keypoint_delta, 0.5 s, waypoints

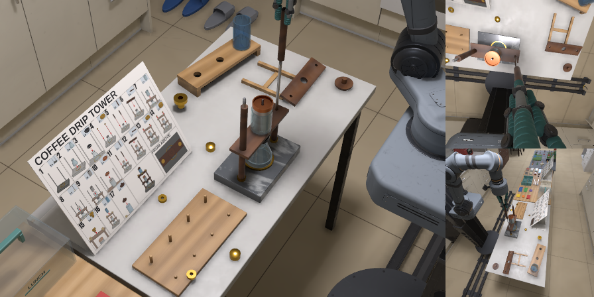R 147 908 1231, -1 100 0, -31 0 95, 16. Base. Camera 1369, 0 74 67, 100 0 0

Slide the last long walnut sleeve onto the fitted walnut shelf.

R500515500497500503504500496 B500500500
